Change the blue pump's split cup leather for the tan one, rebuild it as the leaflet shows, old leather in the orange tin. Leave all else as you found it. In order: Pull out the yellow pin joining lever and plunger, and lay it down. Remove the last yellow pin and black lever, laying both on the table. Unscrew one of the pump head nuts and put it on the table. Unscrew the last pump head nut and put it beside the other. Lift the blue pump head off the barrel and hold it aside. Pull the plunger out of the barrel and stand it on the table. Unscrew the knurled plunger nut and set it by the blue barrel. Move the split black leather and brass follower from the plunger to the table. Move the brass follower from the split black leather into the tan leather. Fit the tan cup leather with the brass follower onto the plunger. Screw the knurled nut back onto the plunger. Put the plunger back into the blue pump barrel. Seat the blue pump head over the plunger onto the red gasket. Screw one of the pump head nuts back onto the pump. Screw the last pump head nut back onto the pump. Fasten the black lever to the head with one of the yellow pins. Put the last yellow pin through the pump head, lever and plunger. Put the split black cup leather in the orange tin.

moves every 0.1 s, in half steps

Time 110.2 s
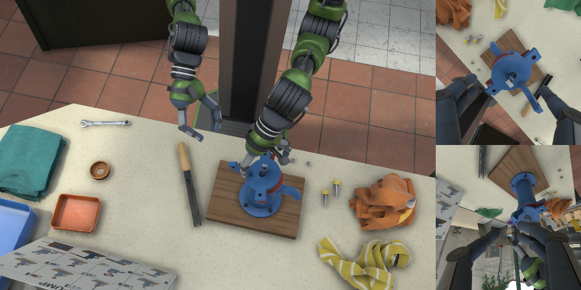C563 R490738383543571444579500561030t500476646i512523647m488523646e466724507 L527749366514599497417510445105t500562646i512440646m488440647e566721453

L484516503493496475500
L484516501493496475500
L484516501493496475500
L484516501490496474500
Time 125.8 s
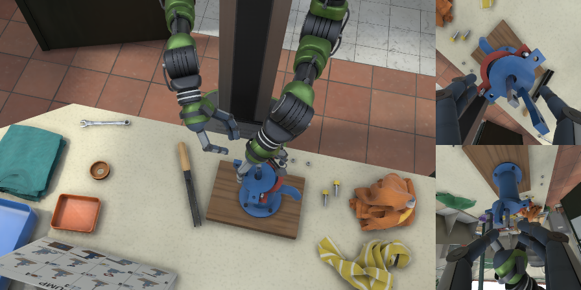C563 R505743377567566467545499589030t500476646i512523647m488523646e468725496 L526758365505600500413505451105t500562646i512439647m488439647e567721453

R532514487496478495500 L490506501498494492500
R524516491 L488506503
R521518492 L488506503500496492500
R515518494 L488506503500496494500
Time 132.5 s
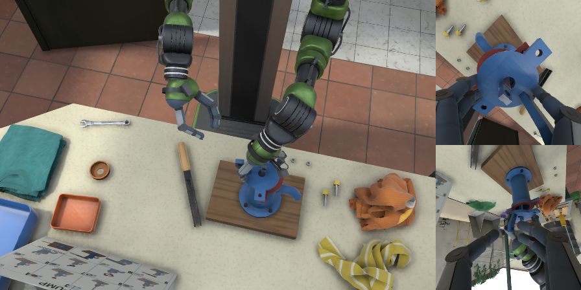C563 R490739385555562443572500570030t500476645i512523647m488523646e467724514 L526760366500600500414500448080t500548645i512447647m488454647e568722455

L521492507
L521492507
hold
hold
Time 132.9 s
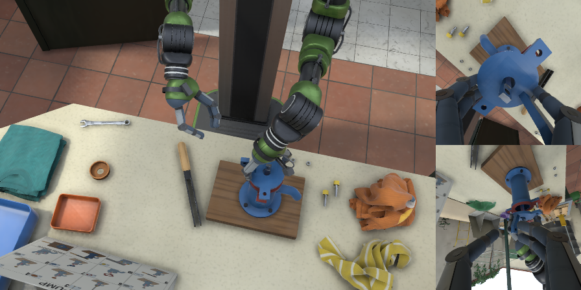C563 R490739385555562443572500570030t500476645i512523647m488523646e467724514 L529759367500600500414500449080t500548645i512447647m488454647e569722456

hold
L502496501
hold
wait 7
L500500506495498504500
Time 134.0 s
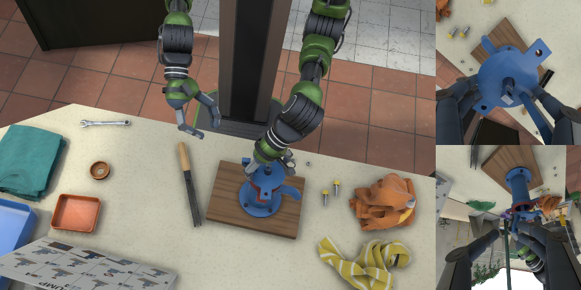C563 R490739385555562443572500570030t500476645i512523647m488523646e467724514 L529759367500600500414500448080t500548645i512447647m488454647e570722456

L499504511492496507500
L499508513492496507500
L499508513491496505500
L500508508
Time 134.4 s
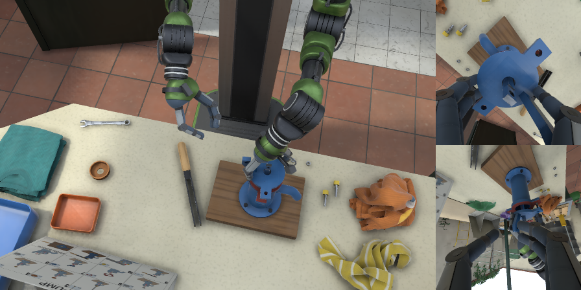C563 R490739385555562443572500570030t500476645i512523647m488523646e467724514 L529761368497600497415496447080t500548645i512447647m488454647e571723460

L500508506
L499506502
hold
L501500502
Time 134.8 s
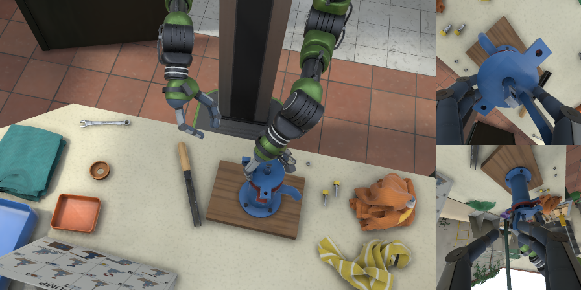C563 R490739385555562443572500570030t500476645i512523647m488523646e467724514 L529762368497600495416494446080t500548645i512447647m488454647e571723461

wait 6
Lt500478498m500513499
R506502498500496500500
R518506491501486502500
R530512481502474501500
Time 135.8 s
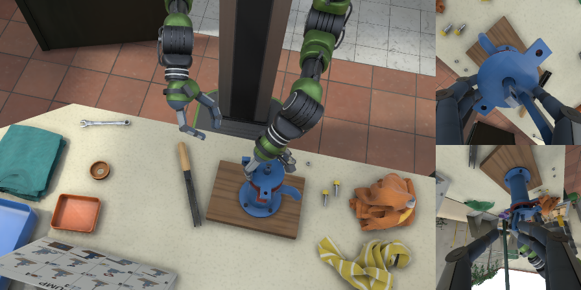C563 R491740385557562446569500572030t500476645i512523647m488523646e467724513 L529762368497600495416495446080t500548645i512448647m488455647e571723461

R540516474502466501500
R545520470502460501500
R547520470501458502500
R547518468501458502500
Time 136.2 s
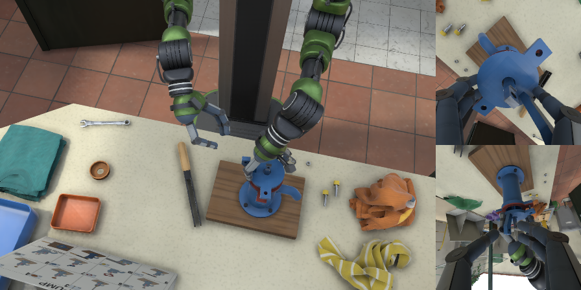C563 R498743380566563459553500585030t500476645i512523647m488523646e468725504 L529762368497600495416495446080t500548645i512447647m488454647e571723461

R547518468501458502500
R547518470501460502500
R544516473501462502500
R539512478501470502500
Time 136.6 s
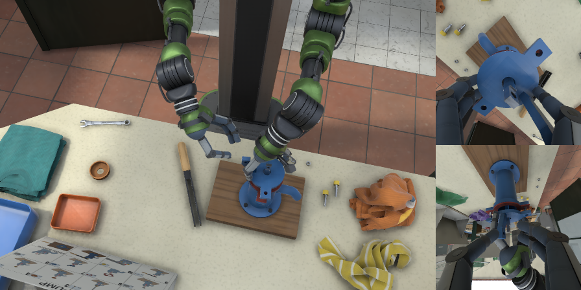C563 R506746375572564475533500594030t500476645i512523647m488523646e468725493 L529762368497600495416495446080t500548645i512448647m488454647e571723461

R533508486
R527504494
R524502497
R519502501
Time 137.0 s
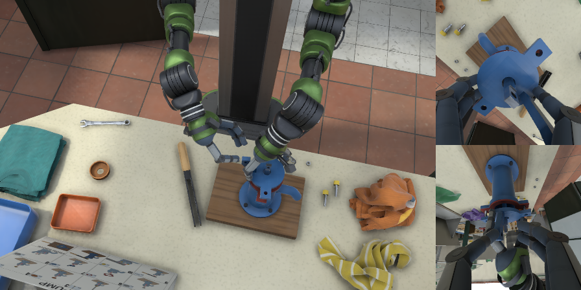C563 R510747374574564479528500596030t500476645i512523647m488523646e468724488 L529762368497600495416495446080t500548645i512448647m488455647e571723461

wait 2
Rt500500501
hold
R502500501500498500500
hold
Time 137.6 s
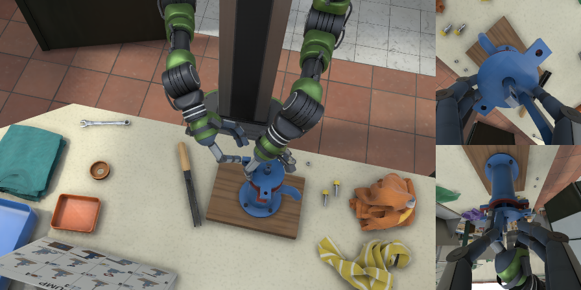C563 R511747374573564479528500596030t500476646i512523647m488523646e469724488 L529762368497600495416494446080t500548645i512448647m488455647e571723462

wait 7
L501496502
hold
hold
L501496502
hold
Rt500499500
hold
hold
L501498502t500483499i500518499m500510499
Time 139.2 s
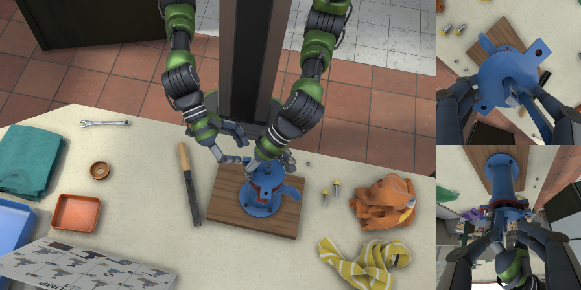C563 R511747374574564479527500596030t500476645i512523647m488523646e469724488 L529762368496600495416494446082t500549645i512446646m488453647e571723462

Lt500493500i500507500m500504500
Lt500501500i500499500m500499500
Lt500502500i500498500m500498500
Lt500503500i500497500m500497500
Lt500504500i500497500m500496500
Lt500511500i500490500m500488500
Li500493500
Li500498500
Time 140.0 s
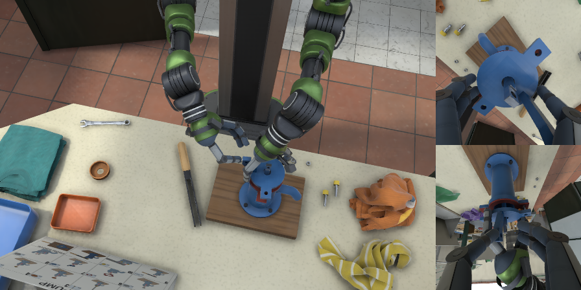C563 R511747374574564479527500596030t500476645i512523647m488523646e469724488 L529762368497600495416494446102t500559646i512437647m488443647e571723461

Lt500502500i500503500
L501500502
L502504499502508499500
Rt500501500 L503510495506516498500
L504512493507522496500
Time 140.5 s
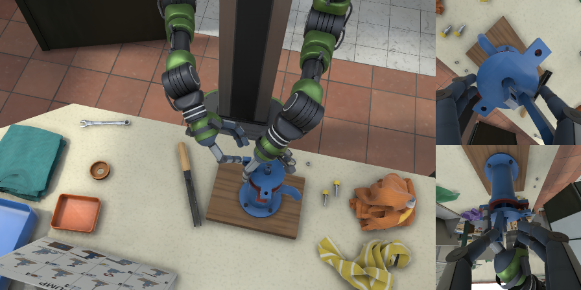C563 R511747374574564479527500596030t500475646i512523647m488523646e469724488 L529763368497600496414495449104t500561645i512440647m488440647e571723460

L504510493509524495500
L503506495507518496500
hold
hold
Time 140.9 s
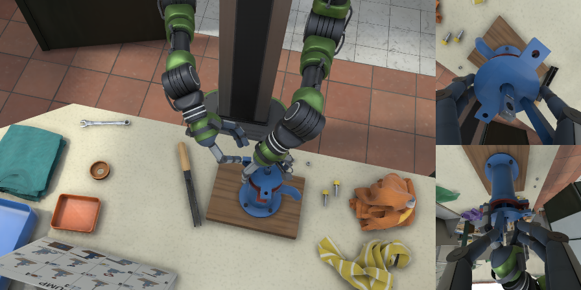C563 R511747374574564479527500596030t500476645i512523647m488523646e469724488 L529764366499600500409499458104t500561645i512440647m488440647e570722456

L502498501500502500500
hold
hold
L501500502
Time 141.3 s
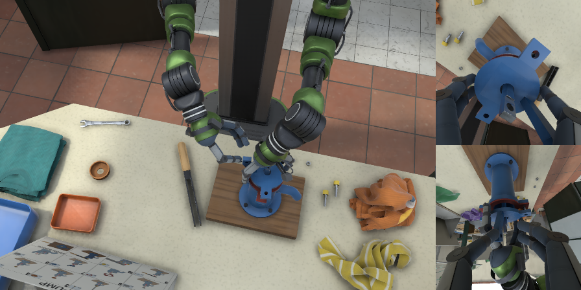C563 R511747374574564479527500596030t500476646i512523647m488523646e469724488 L530764366499600500409499459104t500561645i512440647m488440647e570722456

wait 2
Rt500499500
hold
Lt500497500i500503500m500502500
Lt500489500i500511500m500511500
Lt500488500i500512500m500512500
Lt500488500i500512500m500512500
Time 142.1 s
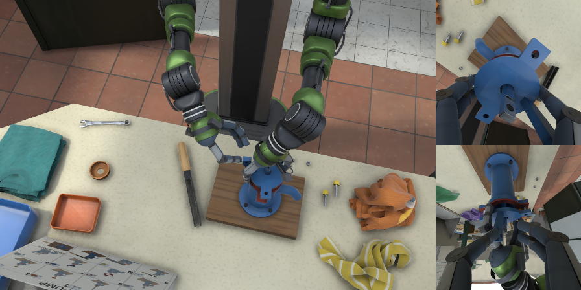C563 R511747374574564479527500596030t500476645i512523647m488523646e469724488 L530765366499600500409499459088t500552646i512448647m488447647e570722456

Lt500500501i500500501m500501500
Lt500497500i500503500m500503500
Lt500490500i500508501m500508501
Lt500484499i500512500m500512500
Lt500487499i500512500m500512500
Lt500483498i500516499m500516499
hold
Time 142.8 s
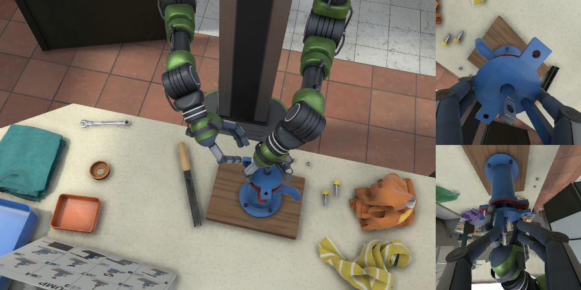C563 R511747374574564479527499596030t500476645i512523647m488523646e469724488 L530765366499600500409499459079t500547645i512451647m488451646e570722456

Rt500501500 Li500516499
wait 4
L499492502
hold
hold
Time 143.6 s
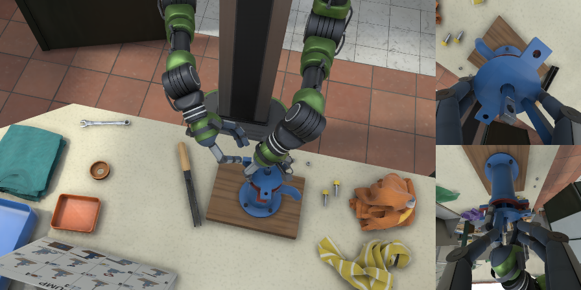C563 R511747374574564479527500596030t500476645i512523647m488523646e469724488 L530765366499600500409499459078t500547645i512452647m488452646e570722456

hold
hold
R484496509
R467492516500502500500
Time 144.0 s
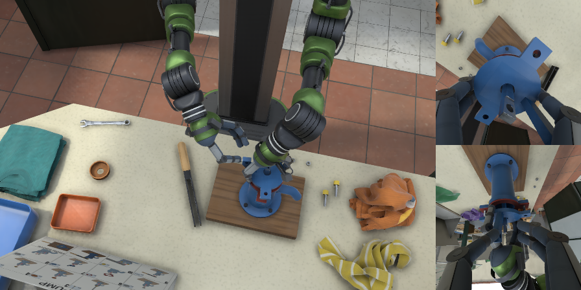C563 R510747374574564479527499596030t500476645i512523647m488523646e469724488 L530765366499600500409499459078t500547645i512452647m488452646e570722456

R453488524498512499500 L499490502
R450486529497524497500 L499484504499502498500
R453486532496536495500 L499478504498506499500
R456486536496544495500 L499476504498508499500
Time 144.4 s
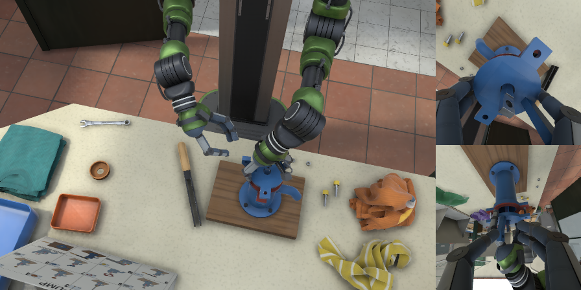C563 R503745378571563469539500592029t500476645i512523647m488523646e468725495 L529763366500600500408500460078t500547645i512452646m488453646e570722456

R459486537496548495500 L501474504498512499500
R461484538494550495500t500499500 L501472502500512500500
R463484538494550495500 L501476502500510500500
R464486535494550493500
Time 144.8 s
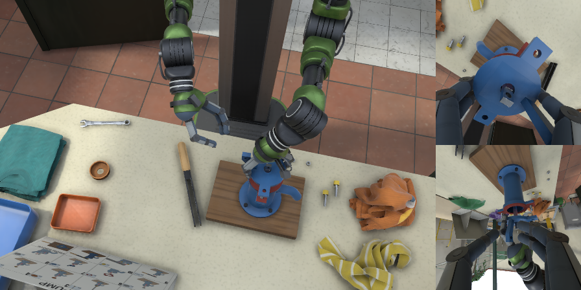C563 R496743383562560450562500578030t500476645i512523647m488523646e467724508 L529760367500600500406500466075t500546645i512453646m488455646e570722454

R466486533496546493500
R471488529496540495500 Lt500484498i500515499m500509500
R479490521497528497500 Lt500488498i500511499m500504500
Lt500491499i500509499m500502500
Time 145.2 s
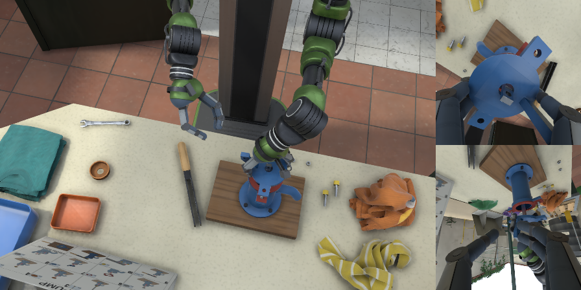C563 R491742386552558437577500564030t500475645i512523647m488523646e465723517 L529759367500600500406500466068t500543645i512456646m488460646e570721454

Lt500493500i500507500m500501501
Lt500494499i500506500m500500501
Lt500495499i500505500m500499500
Lt500495500
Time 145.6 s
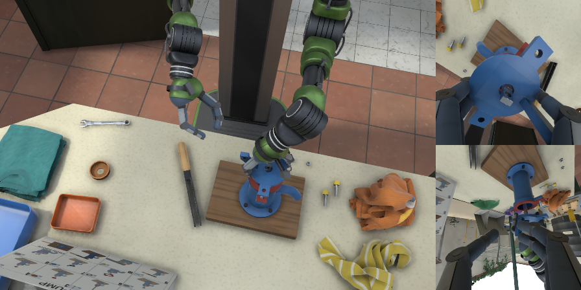C563 R491742386551558436578500563030t500475645i512523647m488523646e465723518 L529760366500600500406500466071t500544645i512456646m488458647e570721454

Lt500495500i500504500
Lt500495500
L501502504t500503499i500498500m500500499
hold
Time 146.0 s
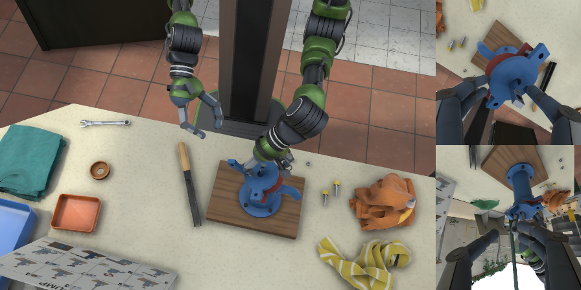C563 R491741387551557436578500563030t500475645i512523647m488523646e465723518 L529759367500600500406499466067t500542644i512459646m488457646e570721454

hold
hold
hold
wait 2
L498496501499502496500t500503501i500497501m500498501
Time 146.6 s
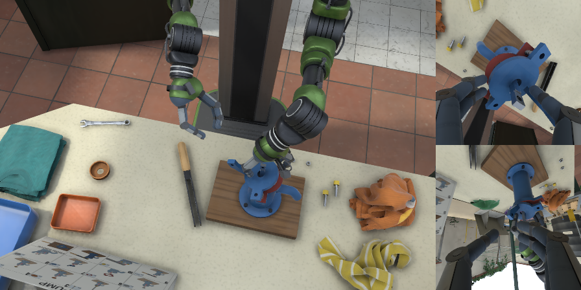C563 R491742387551558436578500563030t500475645i512523647m488523646e465723518 L530760367500600500406500466070t500544644i512457646m488457645e570721454

L498494499497502490500t500511501i500489501m500489501
L495494497498502486500t500517501i500483501m500483501
L493494498497502484500
R501498502 L493494498497504484500
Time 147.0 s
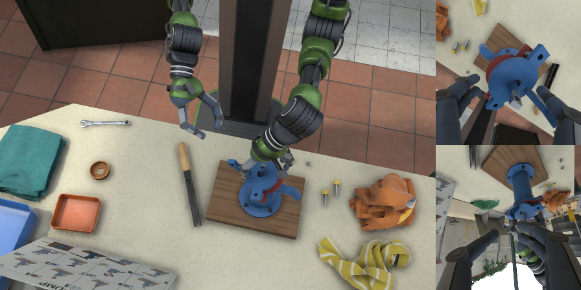C563 R491742387551558436578500563030t500475645i512523647m488523646e465723518 L529759366506600499406505467100t500559645i512442647m488442647e568721453

L494494500497504484500t500503500
L494494500497504484500
L492496500497504484500i500499500m500499500
L490498501496504480500
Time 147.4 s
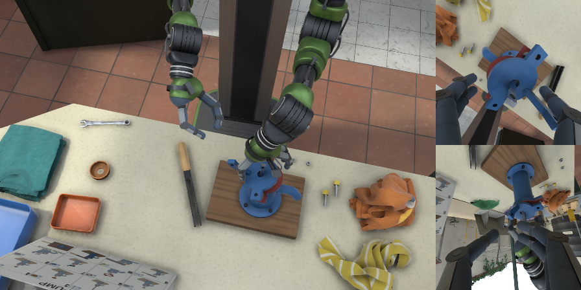C563 R491741387551558436578500563030t500475645i512523647m488523646e465723518 L528758366514599497406513469105t500562645i512440647m488440647e566720451

L486502502495504476500
L486504502494504473500
L484506503494506473500
L486506502494506471500
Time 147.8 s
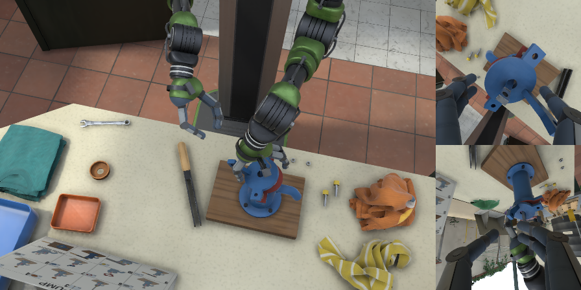C563 R491741387551558436578500563030t500475645i512523647m488523646e465723518 L526759365527596494407525471106t500562645i512439647m488439647e563720450

L487508504494506473500
L488510503495506476500
L493512504496504480500
L501516502
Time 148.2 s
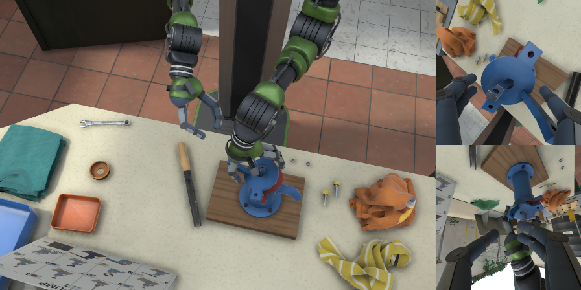C563 R491741387551558436578500563030t500475645i512523647m488523646e465723518 L525761365540591491411536473106t500562645i512439647m488439647e560719449

L506520500
L510522499
L512522499
L510516499
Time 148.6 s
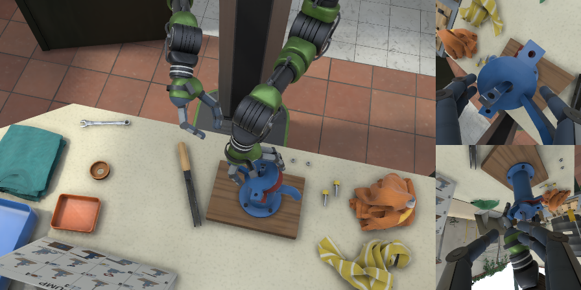C563 R491741387551558436578500563030t500475645i512523647m488523646e465723518 L526764365543590490412539473106t500562645i512439647m488439647e560719450

hold
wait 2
L501500504
hold
hold
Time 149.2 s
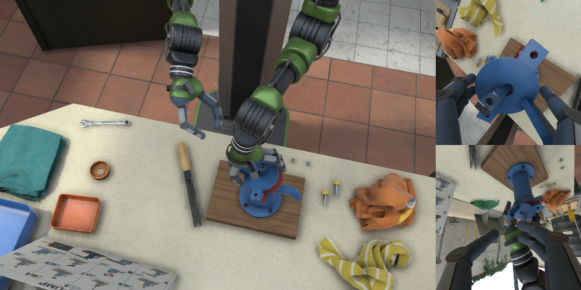C563 R491741387551558436578500563030t500475645i512523647m488523646e465723518 L526765365542590490412539473106t500562645i512439647m488439647e560719450

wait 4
Lt500496500i500502500m500503500
Lt500488500i500511500m500511500
Lt500487500m500512500
Lt500488500i500511500m500511500
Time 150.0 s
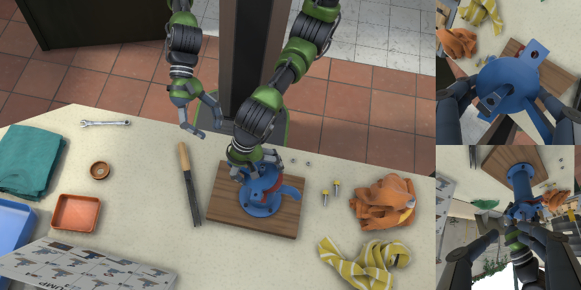C563 R491741387551558436578500563030t500475645i512523647m488523646e465723518 L526765365542590490412539473086t500551645i512449647m488448647e560719450

Lt500488494i500511497m500498500
Lt500499500i500504498m500501500
Lt500489501i500506500m500509500
Lt500479501i500516501m500520499
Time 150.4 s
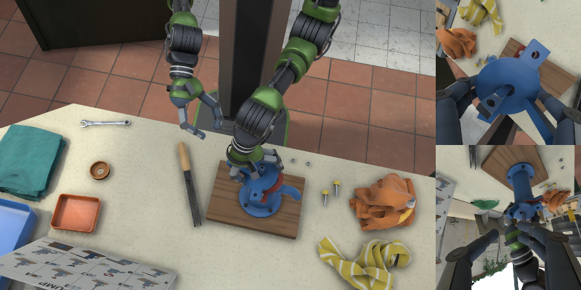C563 R491741386551558436578500563030t500475645i512523647m488523646e465723518 L526766365542590490412539473083t500550645i512450646m488449647e561719450

L501496502t500468496i500523500m500525498
Lm500524499
Lt500467492i500526497m500523497
Lt500470490i500524497m500518498
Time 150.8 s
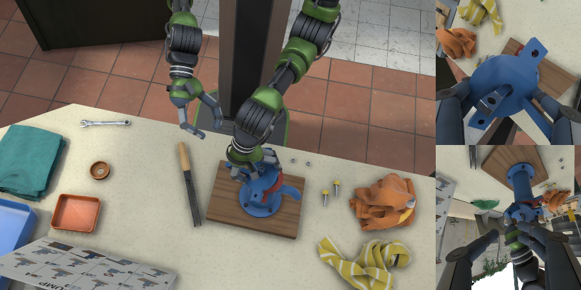C563 R491741386551558436578500563030t500475645i512523647m488523646e465723518 L526766365542590490412539473067t500543645i512458646m488460645e561719450

Li500522497
Lt500470491i500521498m500515499
hold
hold
L501492502500500506500
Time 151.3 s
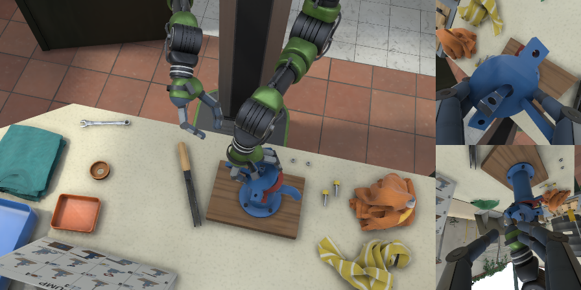C563 R491741387551558436578500563030t500475645i512523647m488523646e465723518 L527766365542590490412539473067t500543643i512459645m488461645e561719450

L501490504500498515500
L503488503498498523500
L503488503500498529500
L503488503499498532500
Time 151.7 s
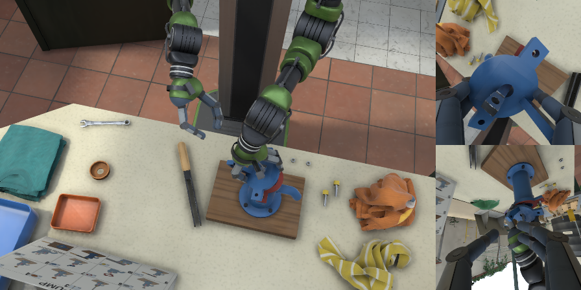C563 R491741386551558436578500563030t500475645i512523647m488523646e465723518 L527765365532594491408528473067t500543643i512459645m488461645e563720452

L504488505501496531500
L504488505500496529500
L505488503500496529500
L506484505498498530500
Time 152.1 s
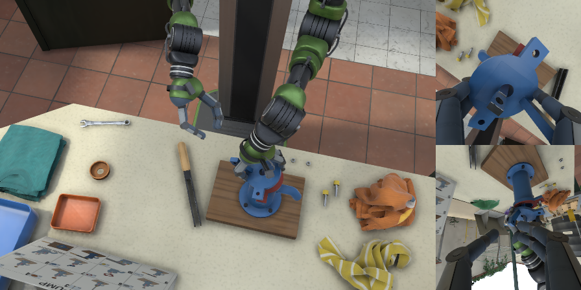C563 R491741386551558436578500563030t500475645i512523647m488523646e465723518 L527764365516598491405513471067t500543643i512459645m488461645e566721454

L506484505499498532500
L506484507499498532500
L508486506501496531500
L508488506500496529500
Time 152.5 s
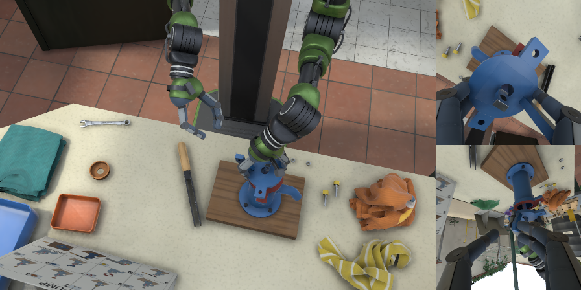C563 R491741386551558436578500563030t500475645i512523647m488523646e465723518 L528762366499600491405497469067t500543643i512459645m488461645e570722457

L508488506500496529500
L508490506500498529500
L507488504500498527500
L506490505499498519500
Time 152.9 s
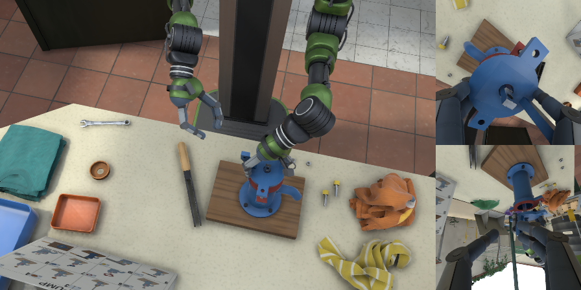C563 R491741387551558436578500563030t500475645i512523647m488523646e465723518 L528761366484598491407482468066t500543643i512459645m488461645e572723460

hold
hold
hold
hold
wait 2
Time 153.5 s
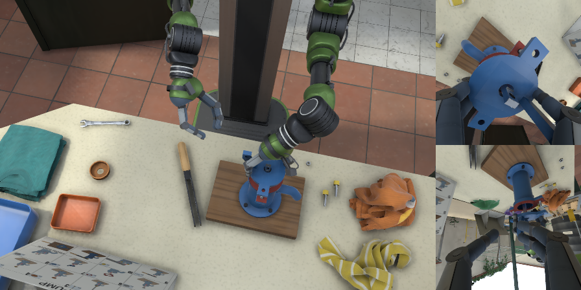C563 R491741386551558436578500563030t500475645i512523647m488523646e465723518 L528761366482598491408480467066t500543643i512459645m488461645e573723461

L501498502
hold
hold
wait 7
L501486502
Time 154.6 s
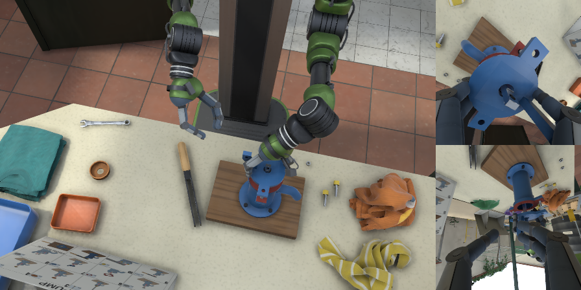C563 R491741386551558436578500563030t500475645i512523647m488523646e465723518 L528762366482598491408480467066t500543643i512459645m488461645e573723461

L501476502
L501468502
L499466502
L499464502
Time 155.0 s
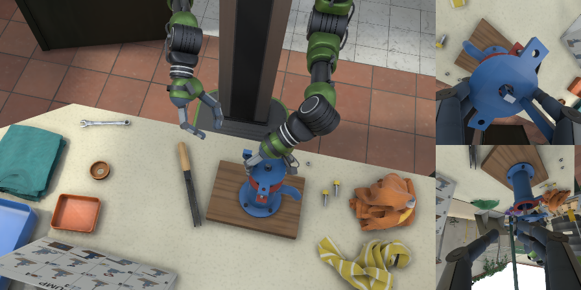C563 R491741386551558436578500563030t500475645i512523647m488523646e465723518 L528758366482598491408480467066t500543643i512459645m488461645e573723460

L499464502
L501460502
L501458502
L501454502
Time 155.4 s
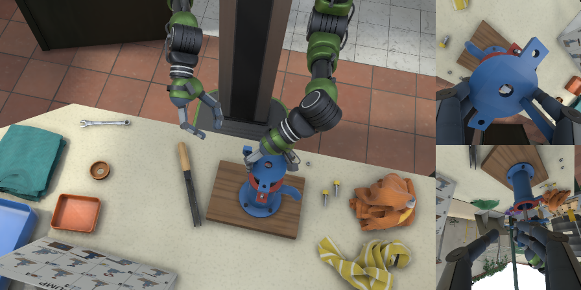C563 R491741386551558436578500563030t500475645i512523647m488523646e465723518 L528753366482598491408480467066t500543643i512459645m488461645e572723459

L501458502
L501466504
hold
L501488504502500499500
